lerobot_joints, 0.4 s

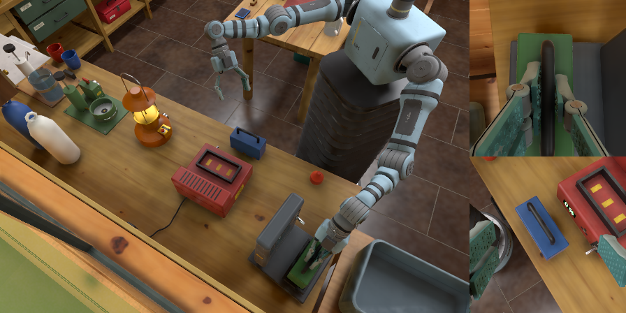R joints 82 4 19 39 -104 -90, 559 -104 1181, -6 61 -79, 100 9 -1, 96. L joints 40 38 60 27 -71 13, 547 532 1040, 51 21 -83, 50 -86 8, 11. Torso joints 488. Camera 813 642 2008, -16 -49 -85, -93 36 -4
{"right_j1.pos": 82.2, "right_j2.pos": 3.7, "right_j3.pos": 18.8, "right_j4.pos": 39.3, "right_j5.pos": -104.4, "right_j6.pos": -90.0, "right_grip.pos": 80, "left_j1.pos": 39.6, "left_j2.pos": 38.2, "left_j3.pos": 59.7, "left_j4.pos": 27.2, "left_j5.pos": -70.6, "left_j6.pos": 12.7, "left_grip.pos": 9, "t1.pos": 488.5}

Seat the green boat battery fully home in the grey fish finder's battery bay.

{"right_j1.pos": 82.1, "right_j2.pos": 3.7, "right_j3.pos": 18.9, "right_j4.pos": 39.4, "right_j5.pos": -104.4, "right_j6.pos": -90.0, "right_grip.pos": 80, "left_j1.pos": 40.8, "left_j2.pos": 37.0, "left_j3.pos": 54.4, "left_j4.pos": 26.6, "left_j5.pos": -67.1, "left_j6.pos": 10.7, "left_grip.pos": 0, "t1.pos": 488.2}
